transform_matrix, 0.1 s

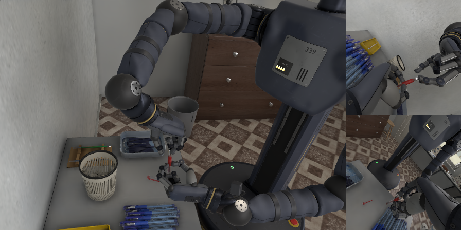R 526 -51 815, -3 8 -100, -97 23 4, 13, tips 15 33 125, 24 61 126, 7 61 125, -10 40 66, -21 39 60. L 517 -52 756, -10 -98 19, -99 13 11, 0, tips 18 -35 106, 19 -55 108, 6 -44 64, -10 -42 58, -21 -41 52. Camera 827 316 1263, -52 -63 -58, -81 58 10
right matrix: -0.231 -0.973 -0.028 0.526 -0.971 0.228 0.075 -0.051 -0.067 0.045 -0.997 0.815; gripper: 0.013; thumb: 0.015 0.033 0.125; index: 0.024 0.061 0.126; middle: 0.007 0.061 0.125; ring: -0.010 0.040 0.066; little: -0.021 0.039 0.060
left matrix: 0.135 -0.985 -0.105 0.517 0.173 0.128 -0.977 -0.052 0.976 0.113 0.187 0.756; gripper: 0.000; thumb: 0.018 -0.035 0.106; index: 0.019 -0.055 0.108; middle: 0.006 -0.044 0.064; ring: -0.010 -0.042 0.058; little: -0.021 -0.041 0.052

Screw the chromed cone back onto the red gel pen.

right matrix: -0.231 -0.973 -0.027 0.514 -0.971 0.229 0.075 -0.048 -0.067 0.043 -0.997 0.815; gripper: 0.014; ring: -0.010 0.041 0.065; little: -0.021 0.039 0.059
left matrix: 0.134 -0.985 -0.105 0.516 0.173 0.128 -0.977 -0.052 0.976 0.113 0.187 0.756; thumb: 0.019 -0.039 0.105; index: 0.020 -0.051 0.106; middle: 0.006 -0.044 0.065; ring: -0.010 -0.042 0.057; little: -0.022 -0.041 0.052
